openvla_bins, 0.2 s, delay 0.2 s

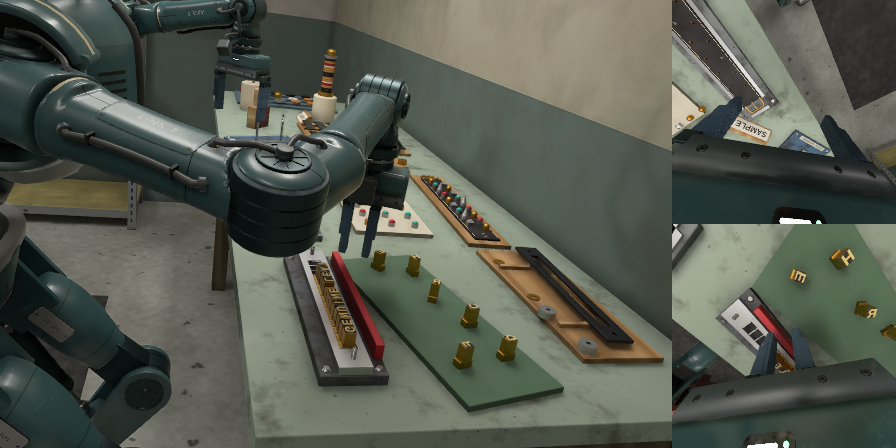R 28 31 846, -15 92 36, 97 21 -12, 22. L -209 -247 1276, -15 92 36, -82 -32 47, 110. Base. Camera 1201, 14 -92 -36

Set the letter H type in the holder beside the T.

156 127 145 119 192 154 52 128 128 128 128 128 128 255 128 128 128
